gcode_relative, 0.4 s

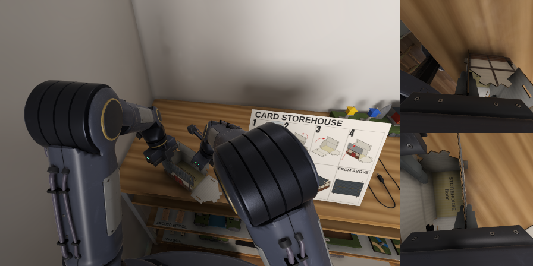R 456 49 61, 18 23 -96, 85 -53 3, 2. L 422 161 61, -17 -24 -96, 85 -53 -1, 2. Base. Camera 52 10 654, 69 7 -72, 11 -99 0

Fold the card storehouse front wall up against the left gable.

T1 G91 G1 X0.0 Y0.0 Z0.0 A0.0 B0.0 C0.3 S13.6
T2 G91 G1 X-1.6 Y1.4 Z-0.9 A0.0 B0.0 C0.0 S0.0
